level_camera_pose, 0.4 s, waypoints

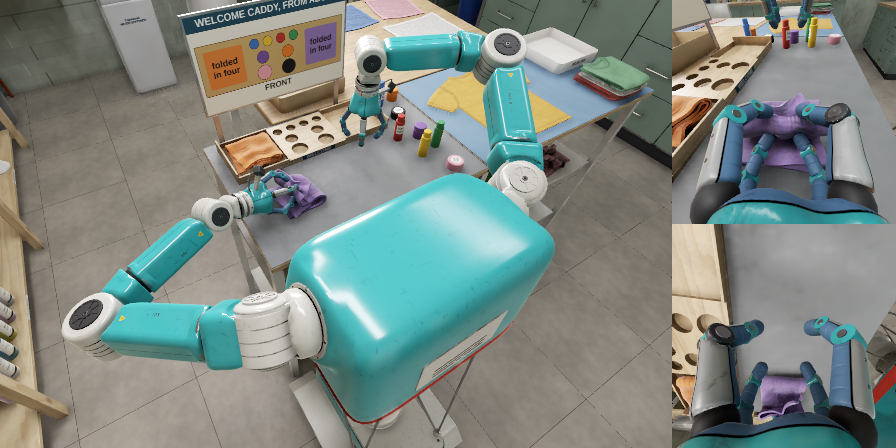R 86 634 829, 0 100 0, -10 0 -99, 61, tips 0 -37 123, 37 0 123, 0 37 123, -37 0 123. L -104 690 671, 69 30 66, 66 -64 -40, 38, tips 0 26 123, 25 0 123, 0 -25 123, -25 0 123. Base. Camera 747, 2 78 63, 100 -2 0
R522658457500600500490500401061t500500500i500500500m500500500r500500500 L474673418569530566566436460038t500500500i500500500m500500500r500500500 B500500500

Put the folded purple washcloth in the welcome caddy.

R503659441500600500492500400060 L468653413569534564568437461040t500501500i503500501m500499501r498500501
